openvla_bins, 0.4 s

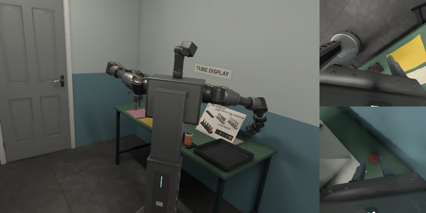R 800 251 1983, -10 57 82, 100 6 8, 40. L -199 6 1974, -7 95 30, 25 -27 93, 88. Base. Camera 1636, 7 -95 -30

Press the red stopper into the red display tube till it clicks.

127 132 136 128 128 128 94 128 128 128 128 128 128 205 128 128 128
